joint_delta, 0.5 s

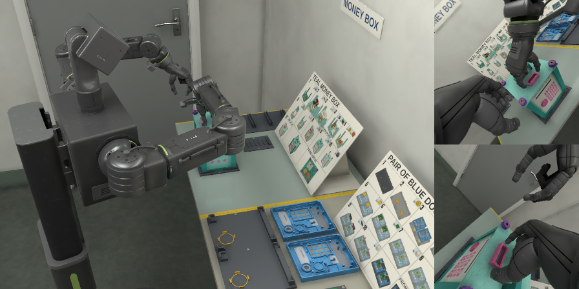R joints 87 -6 -91 78 73 -53 11, 471 229 194, 13 -4 -99, 25 97 0, 32, tips 13 9 105, 13 72 106, 5 36 62, -8 34 55, -18 32 49. L joints 118 92 -109 124 92 -61 5, 432 330 264, 0 -1 -100, -88 48 -1, 30, tips 13 -18 104, 20 -60 105, 5 -60 105, -8 -34 56, -18 -33 50. Torso joints 742. Base. Camera -118 -1086 1092, 36 73 -58, 89 -45 -2

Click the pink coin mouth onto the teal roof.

R533501494510503494567494t500504500i500495500m500500500r500500501l500500500 L505498505498506491500500t500500500m500499500r500500500l500500500 T494 B500500500
